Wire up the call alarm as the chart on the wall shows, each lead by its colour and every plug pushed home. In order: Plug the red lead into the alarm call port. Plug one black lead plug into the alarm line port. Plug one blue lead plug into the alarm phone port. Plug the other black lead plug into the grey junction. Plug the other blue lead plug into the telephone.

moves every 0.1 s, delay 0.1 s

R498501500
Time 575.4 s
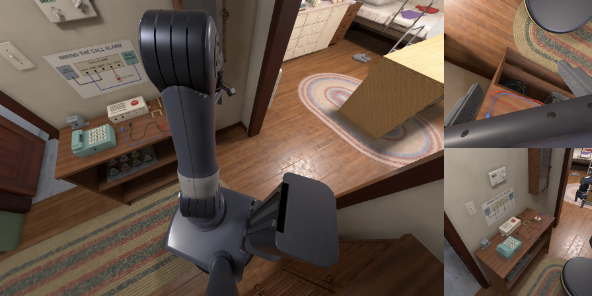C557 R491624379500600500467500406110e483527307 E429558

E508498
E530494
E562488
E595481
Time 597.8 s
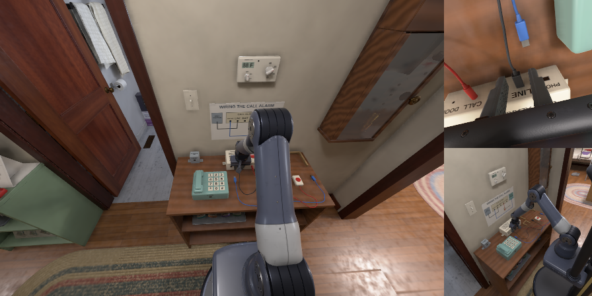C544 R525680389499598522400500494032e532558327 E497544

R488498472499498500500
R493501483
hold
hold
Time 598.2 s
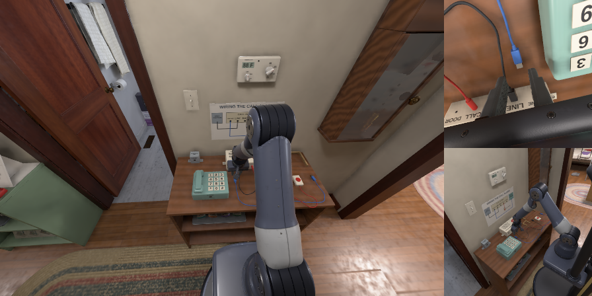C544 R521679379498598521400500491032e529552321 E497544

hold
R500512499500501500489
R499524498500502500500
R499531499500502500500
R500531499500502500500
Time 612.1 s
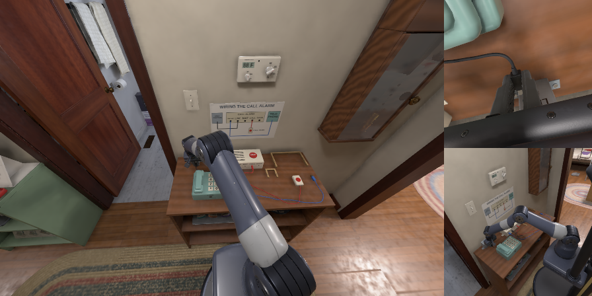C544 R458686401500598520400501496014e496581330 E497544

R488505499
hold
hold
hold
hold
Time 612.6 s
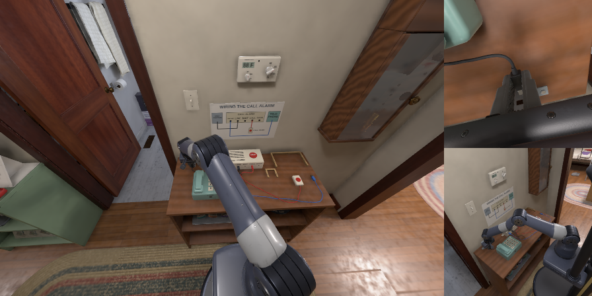C544 R453687401499598521400500495014e492585330 E497544

R501500500
R502499500
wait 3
R502500501
R503500503
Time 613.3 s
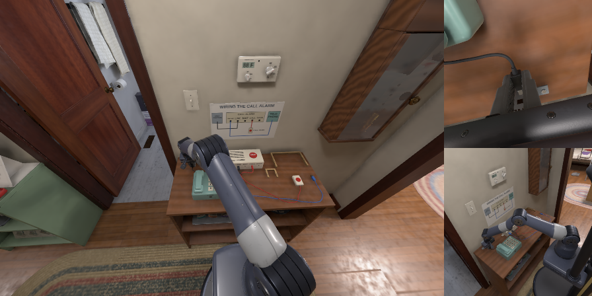C544 R453687401499598521400500495014e492584330 E497544

R503500503
R503500503
R504500504
R504501504
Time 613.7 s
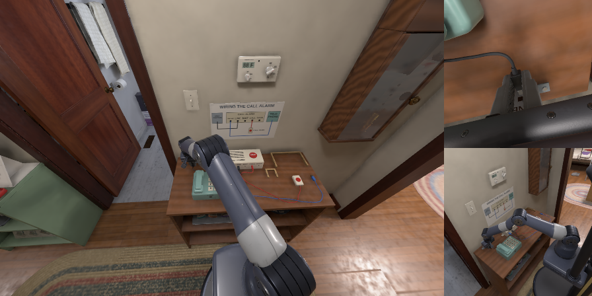C544 R454687403499598521400500495014e493585331 E497544

R504500504
R503500504
R502500504
R501501504
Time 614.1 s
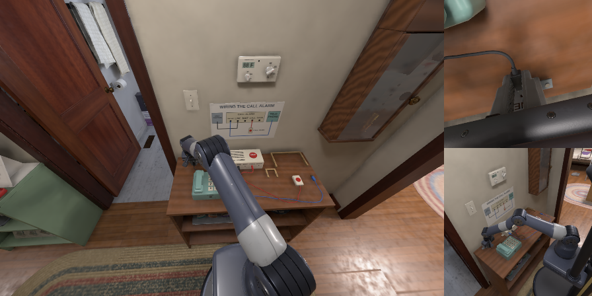C544 R455687405499598521400500495014e494586332 E497544

R501501504
R501501504
R501501505
R501500505
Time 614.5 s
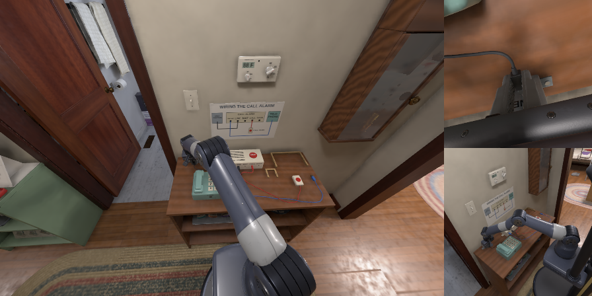C544 R455687407499598521400500495014e494588333 E497544

R501500506
R502500506
R502501507
R501501508
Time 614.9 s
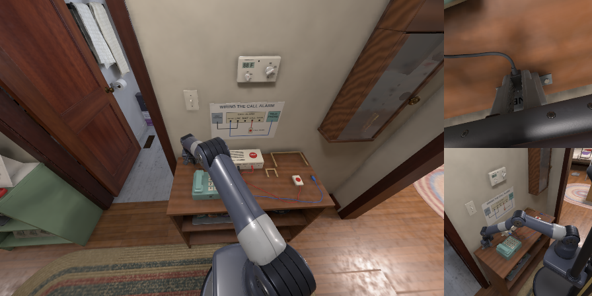C544 R455687409499598520400500495014e494590334 E497544

R501501509
R501501510
hold
R502501508
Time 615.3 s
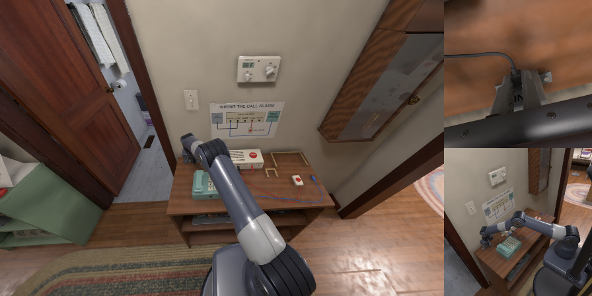C544 R455687410499598519400500495014e494592335 E497544

hold
hold
R502501503
R502501498
hold
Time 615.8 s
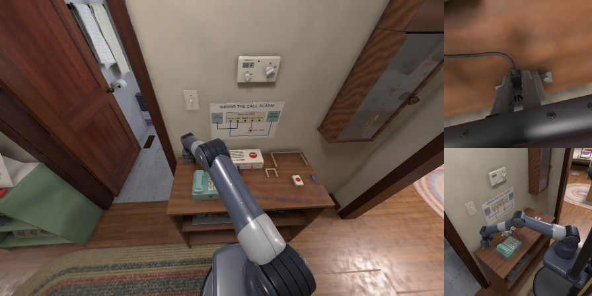C544 R455687410499598520400500495014e494592335 E497544

hold
hold
R502500499500500500518
R502500500
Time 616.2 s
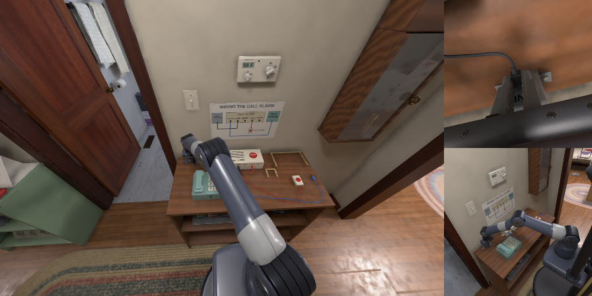C544 R455687410498598521400500495014e494590334 E497544

hold
R501501500
hold
hold
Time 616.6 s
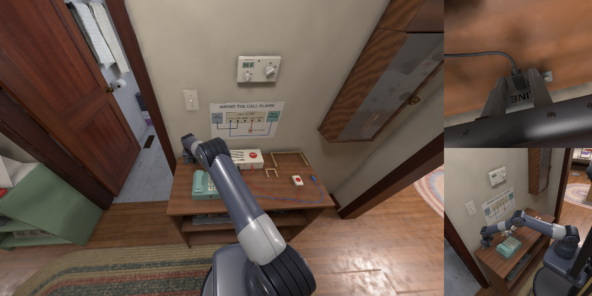C544 R455688410498598521400500495032e494591334 E497544

hold
hold
R501485495
R504470491
R515462488
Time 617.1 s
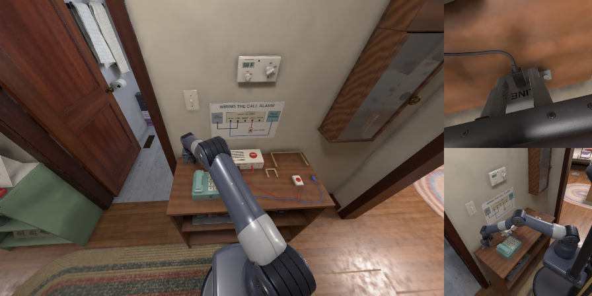C544 R455683409498598521400500495032e494589333 E497544

R529468487
R546479489500499500500
R558493490
R564500491499499500500
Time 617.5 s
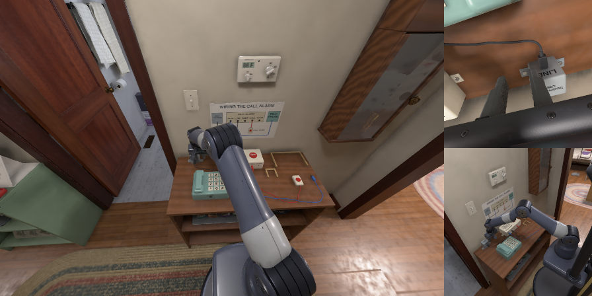C544 R470672404498598521400500494032e502572329 E497544

R565500490
R565500490500499499500
R563500490
R564501491500499500500
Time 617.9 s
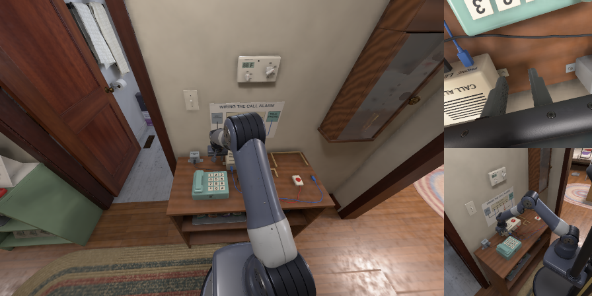C544 R498672400498598521400500492032e516562327 E497544

R565500491500499500500
R564500491
R564500490500499500500
R564501490500498500500
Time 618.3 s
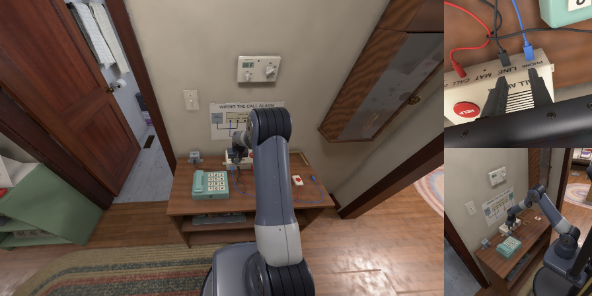C544 R525672397498598521400500491032e530557325 E497544

R564501490
R563500491
R564500491500499499500
R564501490
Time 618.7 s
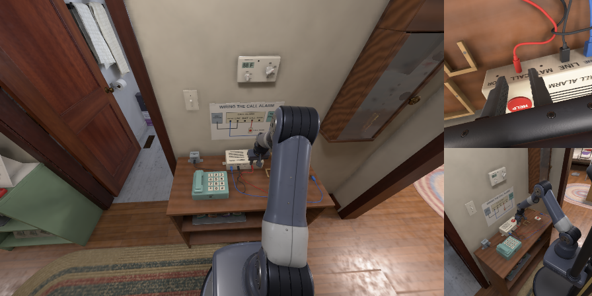C544 R553672393497598521401499489032e545555324 E497544

R563501490
R564501490499499500500
R563500491
R563501491500499500500
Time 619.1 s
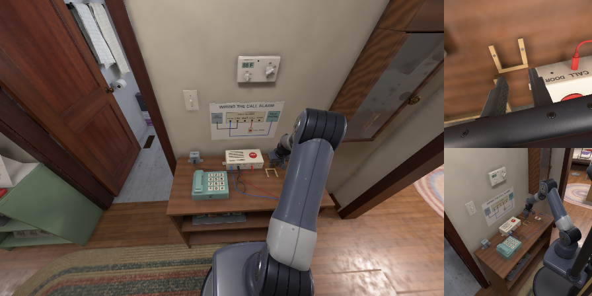C544 R580672389497598520401499487032e559556322 E497544

R563501490
R563501490500499499500
R564501491500499499500
R564501491
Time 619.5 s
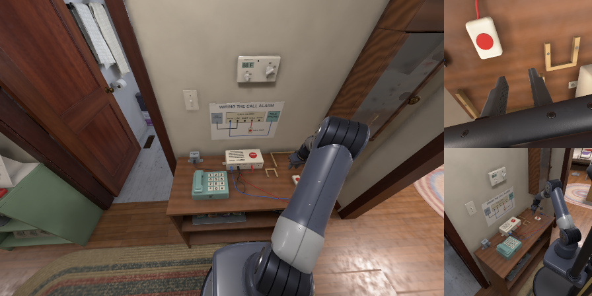C544 R608672386497598520401499485032e574561320 E497544

R563500490500499499500
R561500491
R557503492500499500500
R540514496
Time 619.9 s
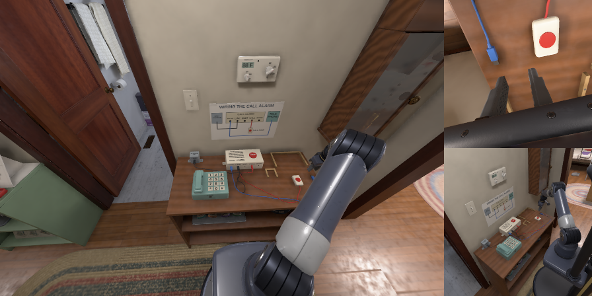C544 R635672382496598520401500484032e588570317 E497544

R521523501
R507517503
R501506501501500499500
hold
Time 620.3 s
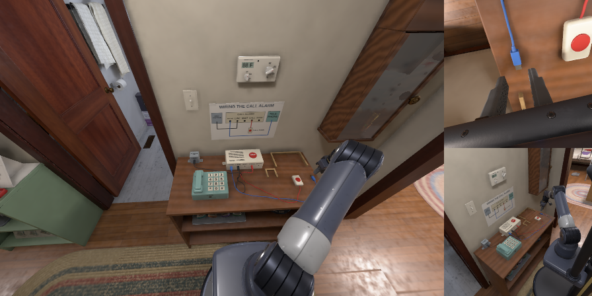C544 R643679382496598520401499484032e595580318 E497544

hold
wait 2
R499501499
R498501499
hold
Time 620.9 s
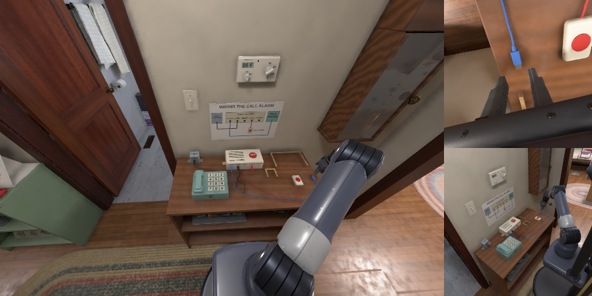C544 R643679382497598521401500484032e595579318 E497544

hold
R499500499
hold
R499506499500501500500
R500518499500503500500
R500527499500504500500
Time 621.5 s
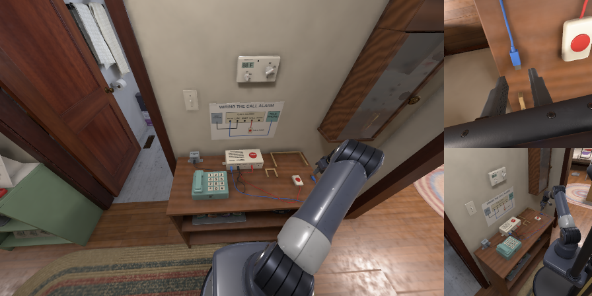C544 R643680382497598521401500484032e595580318 E497544

R500531499500505500500
R500528499
R500522499500502499500
R500512500
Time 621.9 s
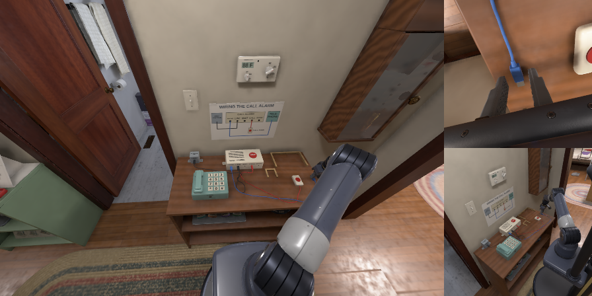C544 R643692382497598520401499490032e597587321 E497544

R499505500500500500500
hold
hold
R499500499500500500468
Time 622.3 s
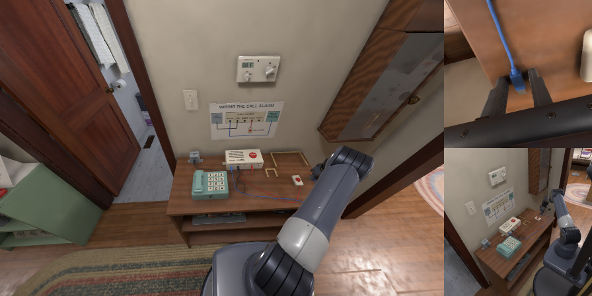C544 R643695382498598520400500491032e597589321 E497544

hold
hold
hold
R500500499
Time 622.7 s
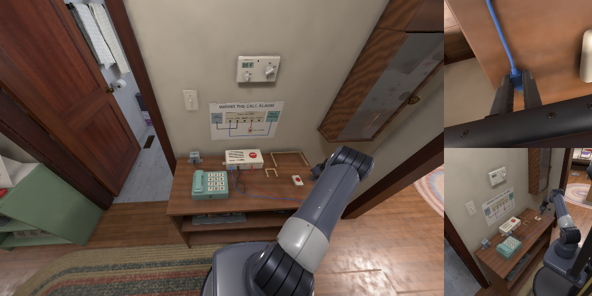C544 R643695382498598520400500491015e597589321 E497544

hold
hold
hold
R497489493
R494479484
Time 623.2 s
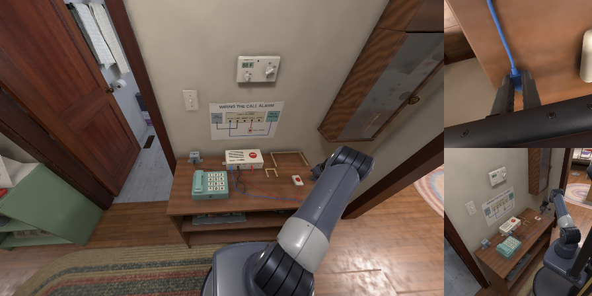C544 R643695382498598520400500491014e597589321 E497544

R487474473
R478477464
R470483459
R465491459
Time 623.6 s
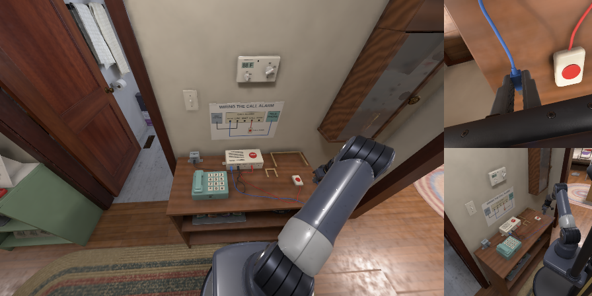C544 R636684369498598521400500491014e594573315 E497544

R460495461
R457496465499501500500
R452497472
R448498478498500500500
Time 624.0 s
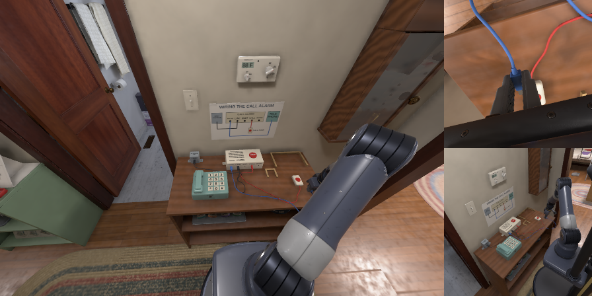C544 R619682353499598520400501492014e586558307 E497544

R445499484497500500500
R444500488496501501500
R444500491495500501500
R445500492494500500500
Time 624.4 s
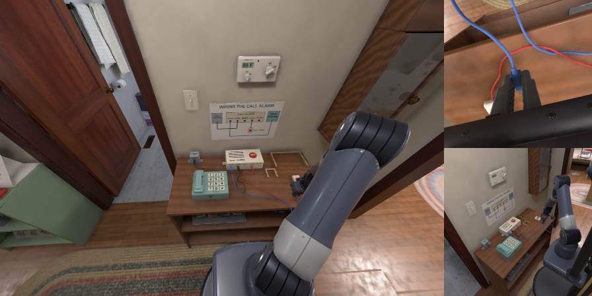C544 R595681347499599516400500492014e574550306 E497544

R444501492494500500500
R444501492494500500500
R444500492494501500500
R443501492495501500500
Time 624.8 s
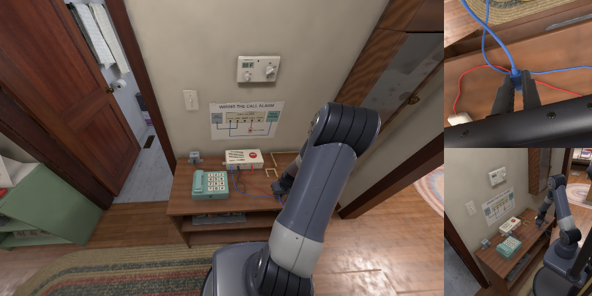C544 R571681343500600507400501492014e561546309 E497544

R444502492495500501500
R445502492495500501500
R444502492
R444503493498501501500
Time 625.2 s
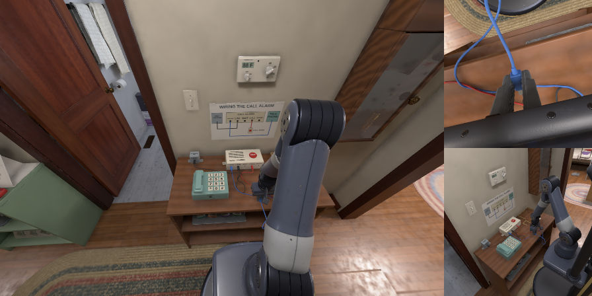C544 R544681340501600500400501493014e542544312 E497544

R444505494
R444506494501500501500
R444506495505500501500
R444506496508501501500
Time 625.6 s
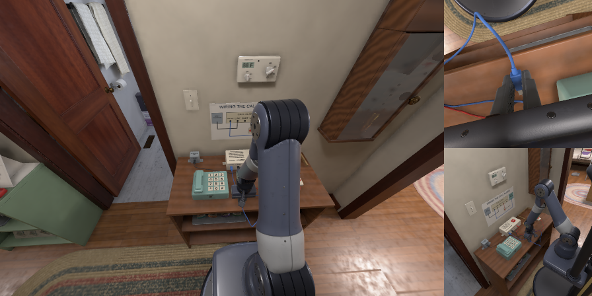C544 R523683337501600500400501493014e530545312 E497544

R443507496510501501500
R445507497510500501500
R447507497509500502500
R451507496508500502500
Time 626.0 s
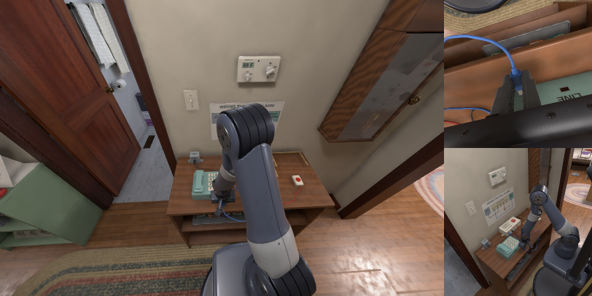C544 R499685336500599514400501494014e512547309 E497544

R461506496
R472504497502501501500
R486503499
hold
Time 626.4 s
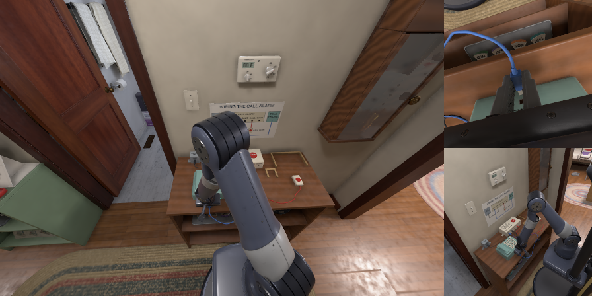C544 R484687334499598520400500495014e500550305 E497544

hold
hold
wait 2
R502501499
R503501500
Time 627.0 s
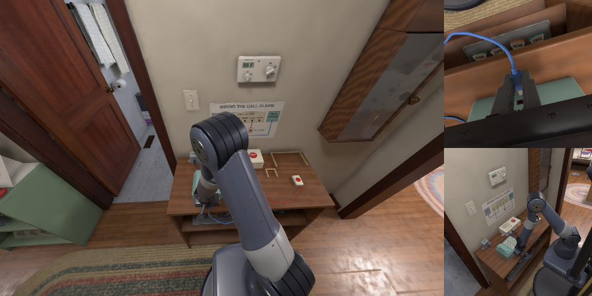C544 R484687335499598520400500495014e500550305 E497544

hold
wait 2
R501501500
R502501502
R503501503
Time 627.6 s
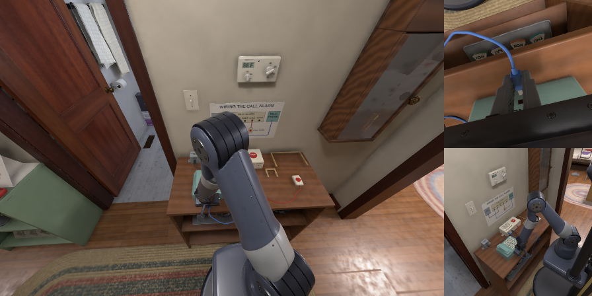C544 R484687335499598520400500495014e500550305 E497544

R503501504
R503501504
R503501504
R503501504
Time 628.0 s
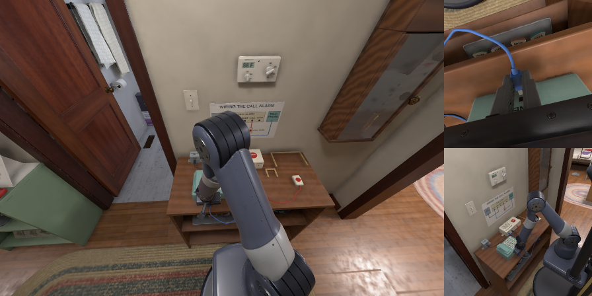C544 R485687337499598520400500495014e501550307 E497544

R503501504
R502501504
R501501505501500500500
R501502505
